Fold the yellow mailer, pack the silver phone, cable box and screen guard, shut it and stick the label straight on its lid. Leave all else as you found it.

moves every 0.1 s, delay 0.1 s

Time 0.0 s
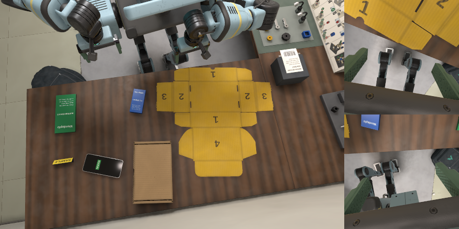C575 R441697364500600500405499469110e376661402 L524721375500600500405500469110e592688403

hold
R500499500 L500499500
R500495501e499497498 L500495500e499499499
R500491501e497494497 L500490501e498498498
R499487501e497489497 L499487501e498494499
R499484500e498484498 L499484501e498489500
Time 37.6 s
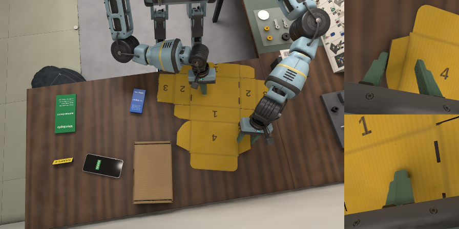C575 R541748345522591466403525507000e456715382 L580740289490593463401492506045e620669374

L491520498493500500488
L491514495495500497500
L491507493497500494496e487499493
L495502495498499495500
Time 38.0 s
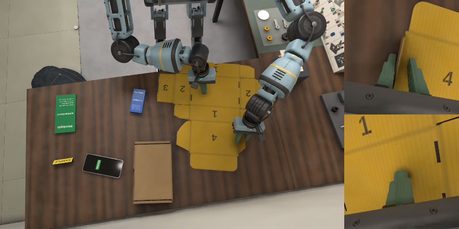C575 R541748345522592466403525507000e456715382 L576747288492589454400495507021e619673375

L500501497499500498483
L503501498500500500500
L501501500
L503501500
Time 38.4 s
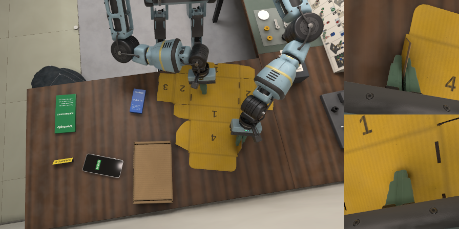C575 R541748346521592466403525507000e456715382 L576747287496588453400499507002e617672373

L504501499
hold
hold
R500510500
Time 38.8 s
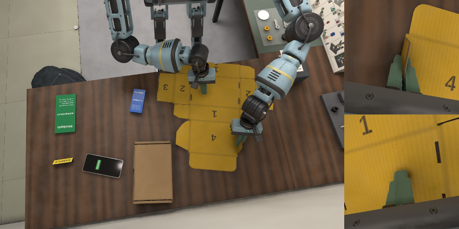C575 R541748346522592466403525506000e456715382 L576747287495588453400499507002e617672373

L503501499
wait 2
L501489501502501503507
L501477505503503507500
L501466512505506509500
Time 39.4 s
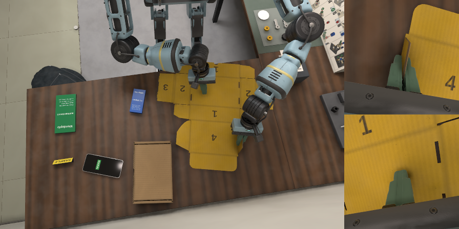C575 R541748346522592466403525506000e456715382 L577746287493588453400497508002e618672374

L503461519506508510507
L504460525507512510500e529482517
L506463529506514509500e528483519
L506468534505517505500
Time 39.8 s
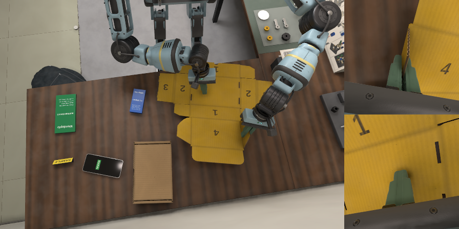C575 R541748346522592466403525506000e456715382 L578730295475589461403481518003e630666380

L507470538504519502500
L507477541504520499500
L508483543503521495500
L508492544502522490500
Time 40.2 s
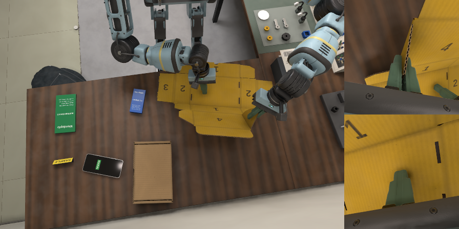C575 R541748346522592466403525506000e456715382 L581717310463589474412476541003e641661389

L509495544501521487500e514489516
L509500539500518486500e511490513
L507503530500513488500e507493509
L504504517501507492500e502496503
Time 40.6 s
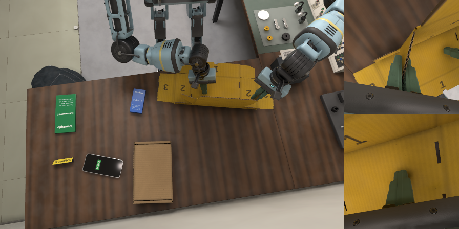C575 R541748346522592466404525506000e456715382 L585714328472594482425491565003e648656397

hold
hold
hold
R499499503501501501500 L500503500501500500490
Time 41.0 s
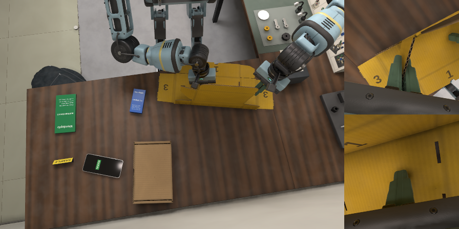C575 R541748346522592466404526506000e456715382 L586714332478596483429496570003e649655399

R500489508
R505483516498502501500
R511483524494502501500 L500502500501500500500
R518490532490503502500e521502507
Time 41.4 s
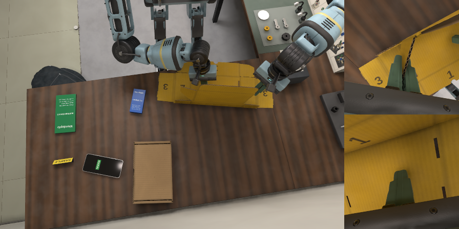C575 R542744349520592465403524508000e458715382 L586714333478596483429496570002e649655399

R523496536488503503500
R523500535489502503500
R519503531491502503500
R512508520494502502500
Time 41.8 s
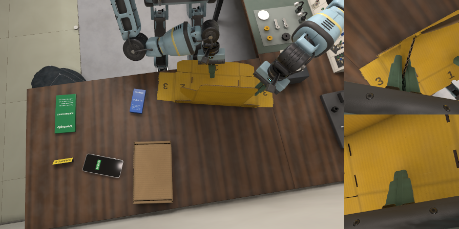C575 R551742364516586451403522508000e468717387 L586714332478596484429496570002e649655399

R506514509497501501500
R502518502499500500500e498503503
R500519501e496503502 L500500500
R499513500 L500488503499500500500
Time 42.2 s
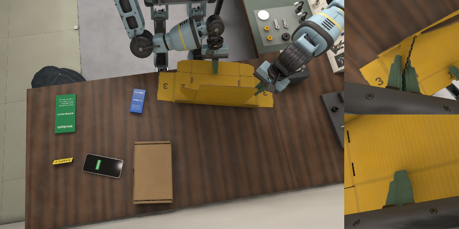C575 R554747369513583445403521508000e473718390 L586714332478596484429496570002e649655399

L501473508498500500500
R499509500 L501465512497500500500
L502464516496500500500
L503467520496500501500
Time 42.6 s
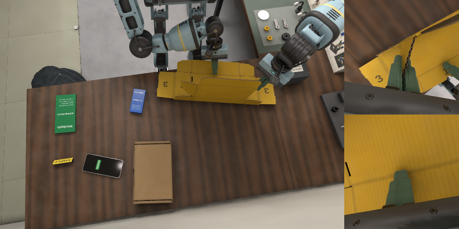C575 R554748369514582444403522508000e472719390 L586705336478596481429498570002e651652402

L503469523497500501500
L503471526497500500500
L504475526497500500500
L503484518
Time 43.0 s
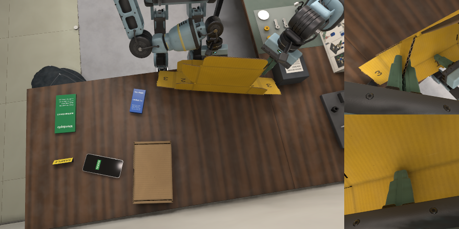C575 R554748369514582444403522508000e472719390 L587691346477594475429501570002e655648411

hold
L501505494e499498497
L500513484502500500500e496500489
L499522475503500500500e492504481
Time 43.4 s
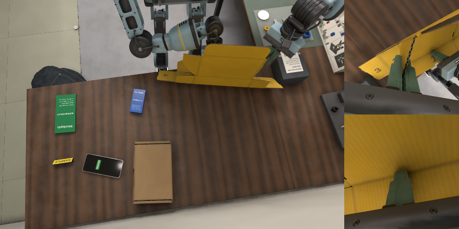C575 R554748369514582444403522508000e472719390 L587688350477594474429503570002e657647414

L498530470504500500500
L498537471504500500500
L498542476504500500500
L498541483504500500500
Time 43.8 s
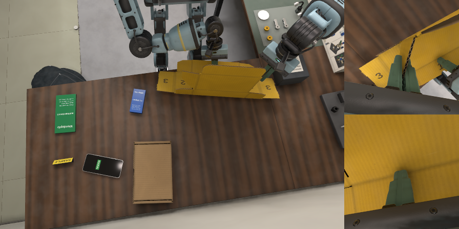C575 R554748369514582444403522508000e472719390 L586699339477595479429499571002e652650405

L499539490502500500500
L500530503493500500500
L501521516484500501500
L503515526479500502500
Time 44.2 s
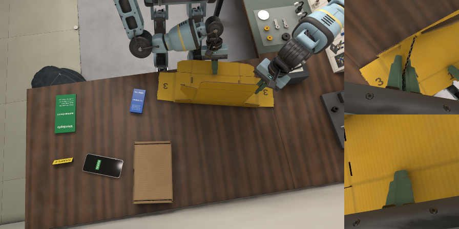C575 R554748369514582444403522508000e472719390 L586714334478595477429500570002e651656402

L503517530478500502500
L503519527480500502500
L502520523484500502500
L502521520486500502500
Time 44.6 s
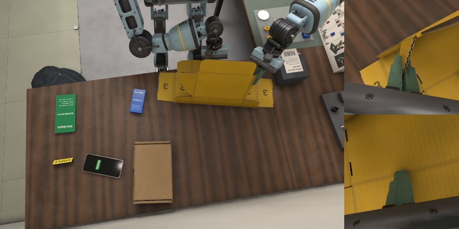C575 R554748369514582444403522508000e472719390 L587718345476579444428524565002e659660423

L502522518487500502500
L501521515489501501500
L501517509495501501500
hold
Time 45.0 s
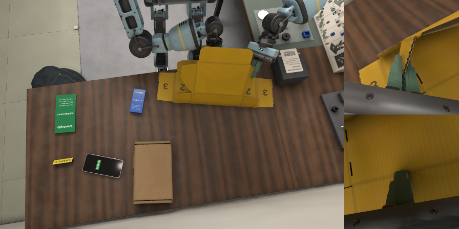C575 R554748369514582444403522508000e472719390 L587723353474562426427538557002e661662434

hold
hold
R497499503
R493488506
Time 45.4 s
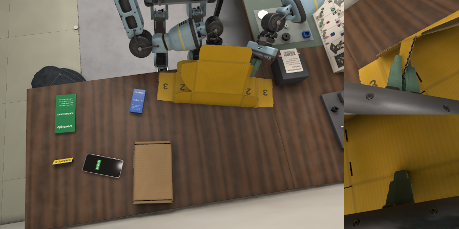C575 R554748369514582444403522508000e472719390 L587724355474560424427539556002e661662435

R484478507502498501500
R474474506503495501500e479497490
R460479505504492501500e463497487
R450484503505489501500e450497489
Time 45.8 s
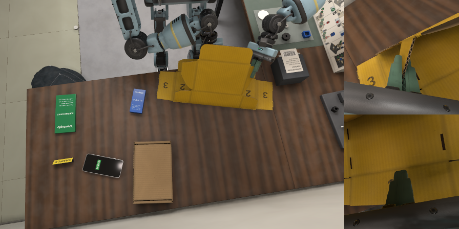C575 R545739373516584448402521503000e467718388 L588725354473561425427538557002e661662435

R445486503505488502500e443496492
R445486502505488502500e441492494
R446487502505488502500e440488497
R447487500506488502500e439483500
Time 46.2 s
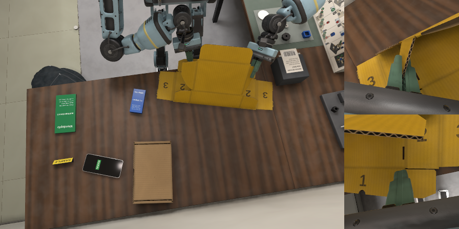C575 R522732374522588457403519487000e444716385 L587725354473561425427538557002e661662435

R453487491506487502500e442477499
R462489480507486501500
R474491467508486501500
R483491455509486502500
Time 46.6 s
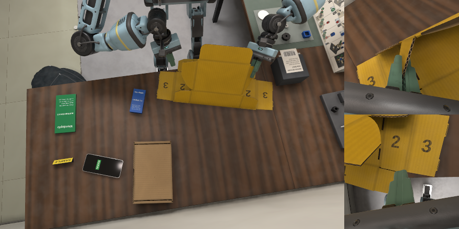C575 R503727369528592471407519470000e419707384 L587725354473561425427538557002e661663435

R489492447510486501500
R493493445510486501500
R501496450508487501500
R512500457506489500500
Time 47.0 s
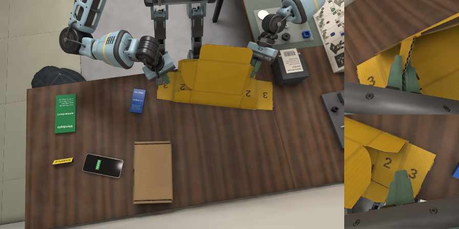C575 R499724347529595490414522454000e413696378 L587725354473561425427538557002e661663435

R528507468505491500500
R541513478503493500500
R549516483502495501500
R551516486501495501500
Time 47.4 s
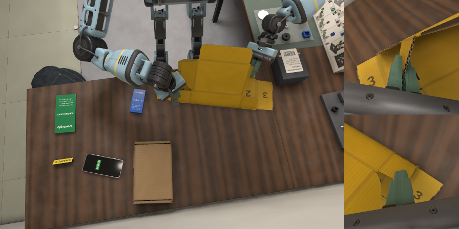C575 R512727334530595501421526445000e428694369 L587725354473561425427538557002e661663435

R545516494501496500500
R534516502 L500505500
R519515512500499500500e512505502 L500506503
R508512519 L500507506502499499500
